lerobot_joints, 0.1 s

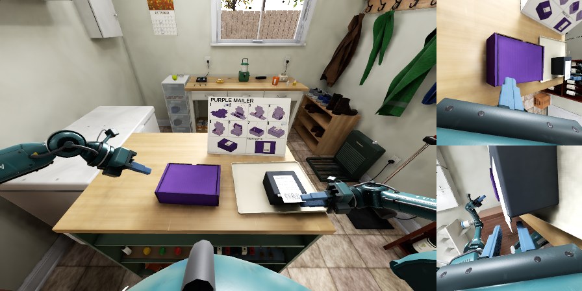R joints 47 80 -88 85 -5 71 -40, 356 -324 83, 13 97 -21, -1 -21 -98, 30. L joints 79 68 -85 110 -77 52 20, 466 203 165, 24 -57 -79, -32 -81 49, 0. Torso joints 479. Base. Camera 115 -8 539, 78 -7 -63, -9 -100 0
{"right_j1.pos": 46.6, "right_j2.pos": 80.2, "right_j3.pos": -87.9, "right_j4.pos": 85.2, "right_j5.pos": -4.9, "right_j6.pos": 71.4, "right_j7.pos": -40.3, "right_grip.pos": 27, "left_j1.pos": 79.1, "left_j2.pos": 68.0, "left_j3.pos": -85.4, "left_j4.pos": 110.4, "left_j5.pos": -76.5, "left_j6.pos": 52.5, "left_j7.pos": 20.3, "left_grip.pos": 0, "t1.pos": 479.4, "forward.pos": 0.0, "left.pos": 0.0, "turn_left.pos": 0.0}

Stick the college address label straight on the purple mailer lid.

{"right_j1.pos": 46.6, "right_j2.pos": 80.3, "right_j3.pos": -87.8, "right_j4.pos": 85.2, "right_j5.pos": -4.9, "right_j6.pos": 71.4, "right_j7.pos": -40.3, "right_grip.pos": 0, "left_j1.pos": 79.0, "left_j2.pos": 67.8, "left_j3.pos": -85.4, "left_j4.pos": 110.2, "left_j5.pos": -76.6, "left_j6.pos": 52.4, "left_j7.pos": 20.2, "left_grip.pos": 0, "t1.pos": 479.4, "forward.pos": 0.0, "left.pos": 0.0, "turn_left.pos": 0.0}
